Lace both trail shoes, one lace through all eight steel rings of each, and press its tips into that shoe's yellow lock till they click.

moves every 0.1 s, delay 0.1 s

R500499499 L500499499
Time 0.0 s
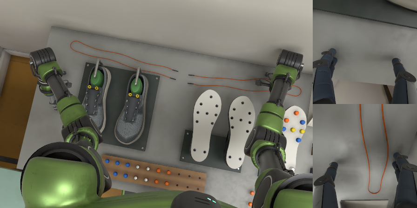C582 R614853312500600500512500599126t500425646i512574647m488574647e583767256 L398853315500600500488500401126t500575645i512426647m488426647e443768263

hold
hold
hold
R500500499
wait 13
R501498500501500499500t500501500i500499500m500499500 L500498499502499501500t500499500i500501500m500501500
R502490504508503496500t500509500i500491500m500491500 L501489499509493506500t500491500i500509500m500509500
R503479509515505492500t500512500i500488500m500488500 L502478499518486512500t500488500i500512500m500512500
R502464509522508490500t500511500i500489500m500489500 L503466499524479515500t500489500i500511500m500511500
R500451507526510489500t500510499i500490499m500490499 L504458498526474516500t500489500i500511500m500511500
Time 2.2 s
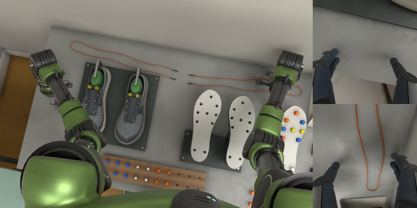C582 R615849315506599510515489598112t500435646i512564647m488564647e580770247 L398849315491599511497511401113t500566646i512436647m488436647e450772253

R497439502528513489500t500511500i500489500m500489500 L503453500526471514500t500489500i500511500m500511500
R495432499529515491500t500511500i500489500m500489500 L503451501526469511500t500489500i500511500m500511500
R492428496529518493500t500512500i500488500m500488500 L502450503526468508500t500489500i500511500m500511500
R489427495528520496500t500511498i500489497m500489497 L503449503526467506500t500489498i500511497m500511497
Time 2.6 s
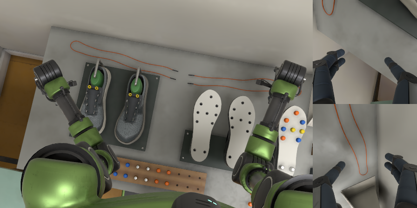C582 R614828316521590539527456586088t500447646i512552647m488552647e571773228 L398832316467588533525542413088t500553646i512448647m488448647e459773239

R484428494527521498500t500511494i500489493m500489493 L503448503525466503500t500489494i500511493m500511493
R477431494526521501500t500512487i500488486m500488486 L504447503524466500500t500488489i500512488m500512488
R463443496524520505500t500512485i500488486m500488486 L506449503523466495500t500488485i500512486m500512486
R448457499520518509500t500511489i500489490m500489490 L510451503522466492500t500489489i500511490m500511490
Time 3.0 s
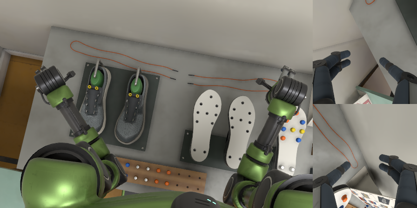C582 R609803315535573558544432559057t500462638i512536637m488536637e565773214 L399814318448576540552565445058t500539638i512463638m488463638e463773232

R436478502513513513500t500511495i500489496m500489496 L517455504521465489500t500489494i500511495m500511495
R430494505507508515500t500511499i500490499m500490499 L524460504520465486500t500490498i500510499m500510499
R428507507502504517500t500512500i500488500m500488500 L534467504518466483500t500488499i500513499m500513499
R427514507498503517500t500512500i500489500m500489500 L543473504516467479500t500487500i500512500m500512500
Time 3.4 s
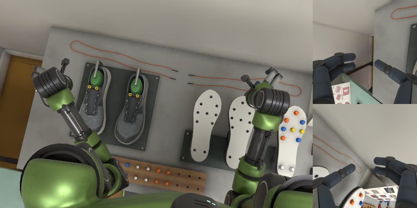C582 R587795315534569563561433541031t500475630i512523631m488523631e567772206 L405799319442573536575565489033t500526630i512476631m488476631e464773229

R427517508495502517500t500505497i500496498m500496498 L553481504513469476500t500494497i500504498m500504498
R427518508493502517500t500503500i500497500m500497500 L560488504509470472500t500498500i500502500m500502500
R428517508492503517500t500504498i500497499m500497499 L564494504504473469500t500497498i500503499m500503499
R429517508490504516500t500510495i500492497m500492497 L564498504500475468500t500490495i500508497m500508497
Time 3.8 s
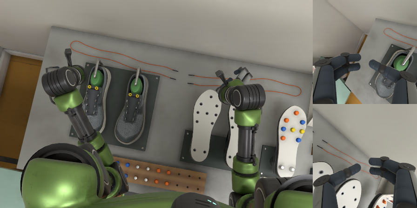C582 R563801318522578558575448541016t500483629i512516630m488516630e571772211 L423793321452584527587540528017t500518629i512483630m488483630e463773228

R435515508489504514500t500501500i500499500m500499500 L559499504497478469500t500499500i500501500m500501500
R442513507489504512500t500505497i500495498m500495498 L552499503494480472500t500494497i500505498m500505498
R452511505490503510500t500496503i500502502m500502502 L542499502493484476500t500504503i500498502m500498502
R463508504492503508500 L533499501494488481500t500498500i500502500m500502500
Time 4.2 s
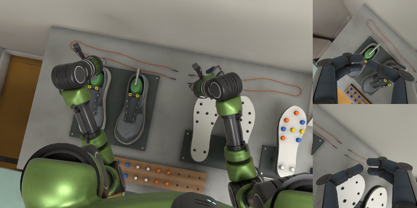C582 R541806320513587547584465542006t500489627i512512629m488512629e570773222 L444793323479597515586511550006t500512626i512488629m488488629e461773231

R477505502495502505500 L520500500496493488500t500503503i500498502m500498502
L510500499
L503500499499499498500
L501499499
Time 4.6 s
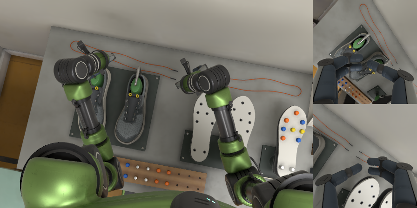C582 R533808321509591541586472542011t500485629i512513630m488513630e569773225 L451793323491599509582502557009t500514629i512487630m488487630e461773232

hold
hold
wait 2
L500499498
hold
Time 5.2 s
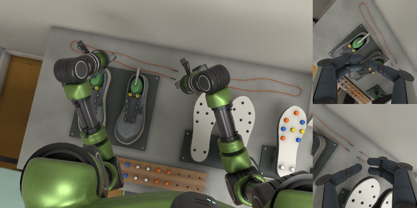C582 R533808321509591541586472542011t500485629i512513630m488513630e569773225 L451793323492599509582502557010t500514629i512487631m488487631e461773233

hold
hold
R503510499497500499500
R505523500493501498500
R508537501489502497500
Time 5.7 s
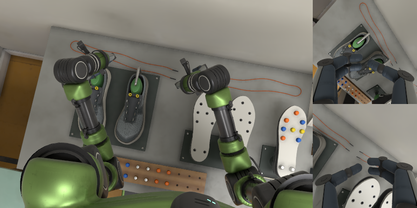C582 R533810321509591540586473543011t500485629i512513630m488513630e568773226 L451793323492599509582502557010t500514629i512487631m488487631e461773232

R510546501487503496500
R510555501484503495500
R509560501481503495500
R506559501480502495500
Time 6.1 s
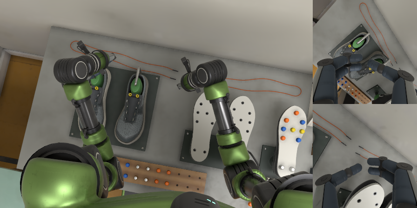C582 R536827321515596524586475544011t500485629i512513630m488513630e566773234 L451793323492599509582502557010t500514629i512487631m488487631e461773232

R504553501481501495500
R502543501484500496500
R501533500487500497500
R501520499492500498500
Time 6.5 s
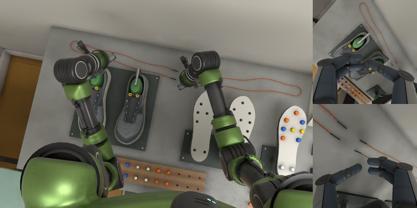C582 R538845321521598502585480548011t500485629i512513630m488513630e563770248 L451793323491599509582502557010t500514629i512487631m488487631e461773232

R500509498496500499500
hold
hold
hold
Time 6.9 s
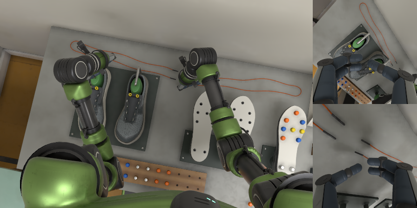C582 R538848321523597497585482549011t500485629i512513630m488513630e562769250 L451793323492599509582502557010t500514629i512487631m488487631e461773232

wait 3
R501499499
hold
hold
R502506499
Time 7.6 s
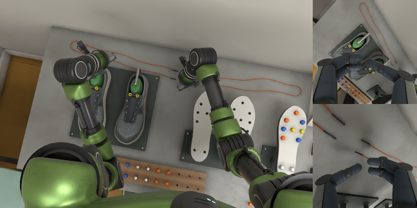C582 R538848321523597497585482549011t500485629i512513630m488513630e562769250 L451793323492599509582502557010t500514629i512487631m488487631e461773232

R502513499
R503520499
R503521499500500501500
R502519499
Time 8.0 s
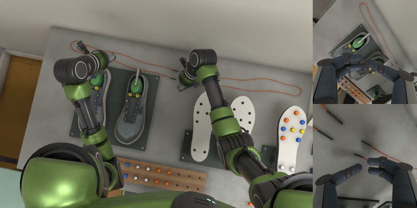C582 R539854321523597497585482549011t500485629i512513630m488513630e562769252 L451793323492599509582502557010t500514629i512487631m488487631e461773232

R501515498
R500509498
R500504499
hold
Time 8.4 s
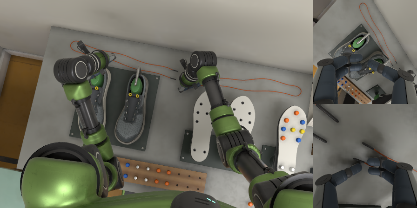C582 R539858321522598497585482549011t500486629i512513630m488513630e562768253 L451793323492599509582502557010t500514629i512487631m488487631e461773232

Rt500500501
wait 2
R501500499
Rt500499501
hold
R501501499t500503501i500496500m500496500
Rt500504500i500495500m500495500
Rt500504500
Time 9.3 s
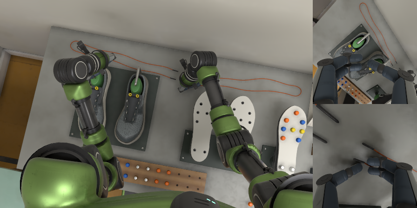C582 R539858321522598497585482549005t500489629i512511630m488511630e562768253 L451793323492599509582502557010t500514629i512487631m488487631e461773232

R501500499t500504500i500495500m500495500
Rt500504501i500495500m500495500
Rt500504501
R500500499t500501499i500499499m500499499
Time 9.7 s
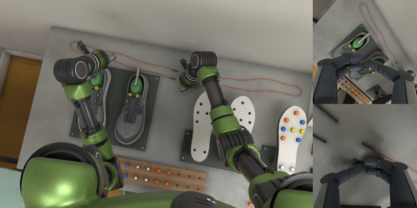C582 R539858321522598497585482549000t500493629i512506631m488506631e562768253 L451793323492599509582502557010t500514629i512487631m488487631e461773232

Rt500503498i500497499m500497499
Rt500503497i500497498
Rm500497499
Rt500502499
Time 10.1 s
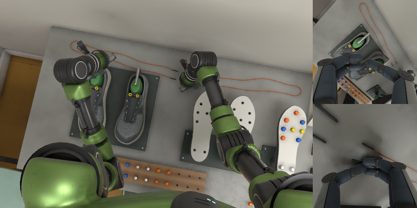C582 R539858321522598497585482549000t500495628i512504630m488504630e562768254 L451793323492599509582502557010t500514629i512487631m488487631e461773232

Rt500501500i500499500m500499500
Ri500500501m500501500
Rt500498500i500502500m500502500
Rt500494501i500506501m500506501
Rt500491501i500508500m500508500
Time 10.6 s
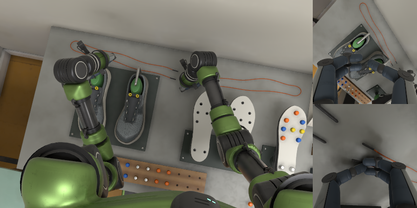C582 R539858321522598497585482549000t500494628i512505630m488505630e562768254 L451793323492599509582502557010t500514629i512487631m488487631e461773232

hold
Rt500494501i500505500m500505500
Rt500495501
hold
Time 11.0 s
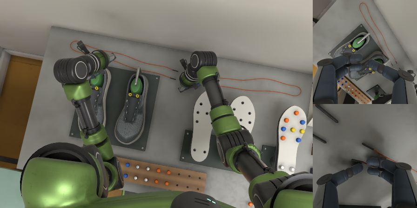C582 R539858321522598497585482549010t500486628i512513630m488513630e562768254 L451793323492599509582502557010t500514629i512487631m488487631e461773232

Rt500496502
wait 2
Rt500497503
R500499499
R500490499
R500481499
R500473499501500499500t500499500
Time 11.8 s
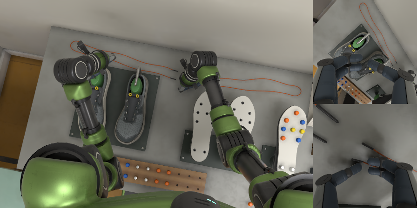C582 R539856321522598497585483549013t500484631i512514631m488513630e562769252 L451793323492599509582502557010t500514629i512487631m488487631e461773232

R500473499t500502499
R500480499
Rt500502499
R500497499
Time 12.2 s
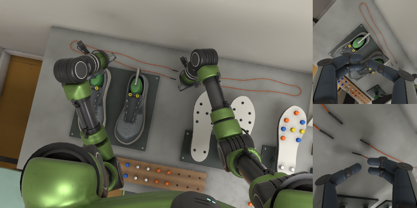C582 R539848321523597498585481549012t500485630i512514631m488513630e562769250 L451793323492599509582502557010t500514629i512487631m488487631e461773232

hold
hold
R499507499500496500500
R498514500500491500500
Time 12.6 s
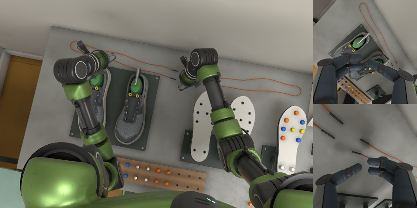C582 R539848321523597498585481549011t500485630i512514631m488513630e562769250 L451793323492599509582502557010t500514629i512487631m488487631e461773232

R498520500500489500500
R498521501500490501500
R499519500500493501500
R500516499
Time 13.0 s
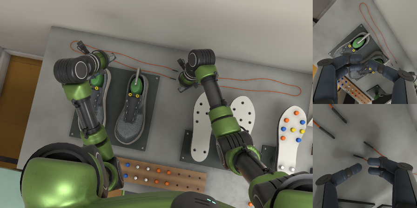C582 R538855321523597500579482559011t500485630i512514631m488513630e561768254 L451793323492599509582502557010t500514629i512487631m488487631e461773232

R500509499500499500500
hold
hold
R501501499
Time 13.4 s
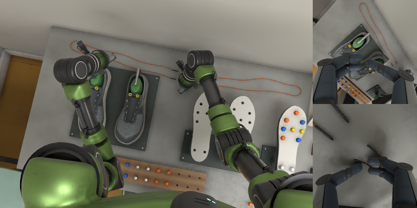C582 R538858321522597500578482560010t500486629i512514631m488513630e561768255 L451793323492599509582502557010t500514629i512487631m488487631e461773232

hold
Rt500498501
hold
R502500499t500498502
hold
Rt500502501i500496500m500496500
Rt500504500i500495500m500495500
Rt500505500i500495500
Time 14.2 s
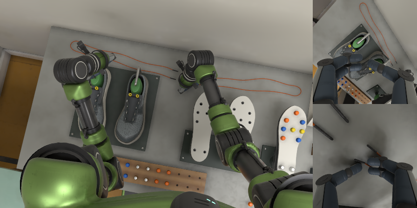C582 R538858321522598500578482560008t500487629i512512631m488512631e561768255 L451793323492599509582502557010t500514629i512487631m488487631e461773232

R501500499t500504500i500495500m500495500
Rt500504501i500495500m500495500
Rt500504501i500495500
Rt500502499i500499499m500499499
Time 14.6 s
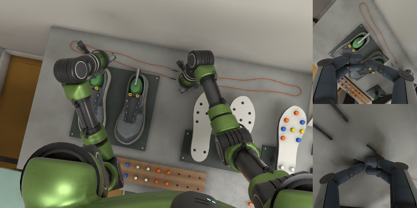C582 R538858321522597500578482560000t500492629i512506631m488506631e561768255 L451793323492599509582502557010t500514629i512487631m488487631e461773232

R500500499t500504497i500497498m500497498
Rt500504497i500496498m500497498
hold
hold
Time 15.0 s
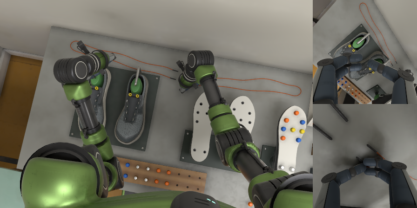C582 R538858321522597500578482560000t500495628i512505630m488504629e561768255 L451793323492599509582502557010t500514629i512487631m488487631e461773232

Ri500497498
Rt500502500m500498500
hold
hold
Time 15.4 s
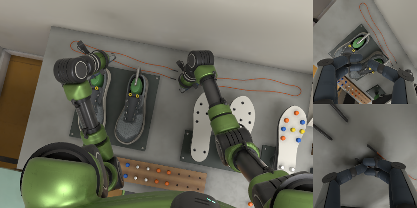C582 R538858321522597500578482560000t500495628i512505631m488504630e561768255 L451793323492599509582502557010t500514629i512487631m488487631e461773232

hold
hold
R500493499
R501486499
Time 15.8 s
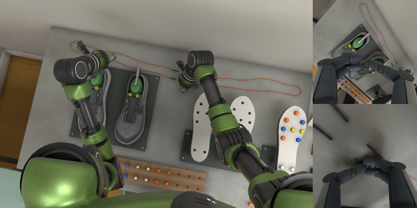C582 R538858321522597500578482560000t500496628i512505631m488504630e561768255 L451793323492599509582502557010t500514629i512487631m488487631e461773232

R501479499
R501478499
R500484499
hold
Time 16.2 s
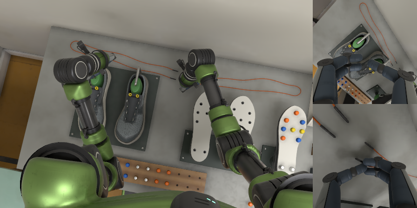C582 R538852321522597500578482560000t500496628i512505631m488504630e561769252 L451793323492599509582502557010t500514629i512487631m488487631e461773232

hold
hold
R500490499
R500479499501500501500
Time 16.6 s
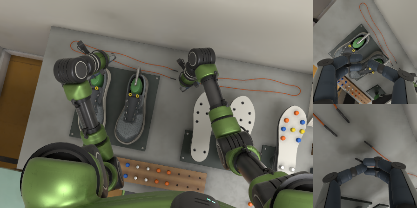C582 R538850321522597500578482560000t500496628i512505631m488504630e561769252 L451793323492599509582502557010t500514629i512487631m488487631e461773232

R499464500504501503500
R498454502507502505500
R496444503512503508500
R494437504516504510500
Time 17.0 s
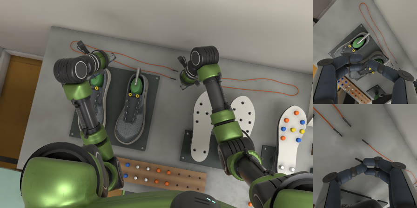C582 R537836322517598507580482558000t500496628i512505631m488504630e564771245 L451793323492599509582502557010t500514629i512487631m488487631e461773232

R494431504518505512500
R494427504519505513500
R495425503518504513500
R496424501518504513500
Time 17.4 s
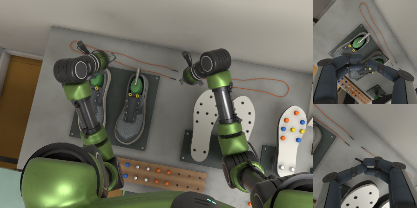C582 R534812324503596527585483549000t500496628i512505631m488504630e567773235 L451793323492599509582502557010t500514629i512487631m488487631e461773232

R498423500517503512500
R499422499517503512500
R499422498517502512500
R499423498517502512500
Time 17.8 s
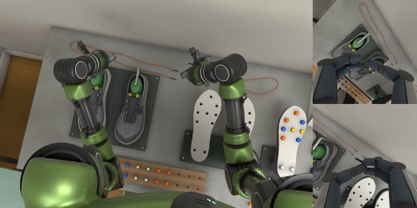C582 R533785325491588546589487543000t500496628i512505631m488504630e568773231 L451793323492599509582502557010t500514629i512487631m488487631e461773232

R499423498516501513500
R500423498515500514500
R500423498514498516500
R500424498514496518500
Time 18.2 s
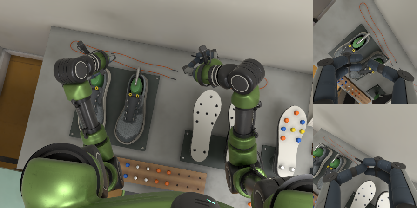C582 R533759325477576560591495541000t500496628i512505631m488504630e568773234 L451793323492599509582502557010t500514629i512487631m488487631e461773232

R500426498513494519500
R500428498512492519500
R500429498511489517500
R499429498511486515500
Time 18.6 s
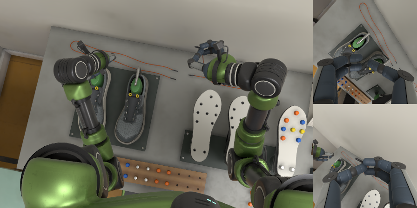C582 R532733324456560567587508549000t500496628i512505631m488504630e570771245 L451793323492599509582502557010t500514629i512487631m488487631e461773232

R499428498511484512500
R499427498512483510500
R499426498514484506500
R499425498517486503500
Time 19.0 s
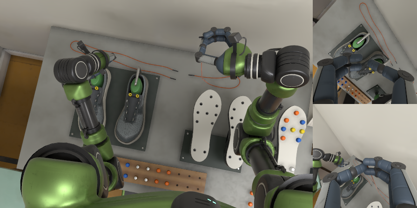C582 R531708324437544564574511566000t500496628i512505631m488504630e575764265 L451793323492599509582502557010t500514629i512487631m488487631e461773232

R499425497520490500500
R499426496522494499500
R498426496523497498500
R498425496523499497500
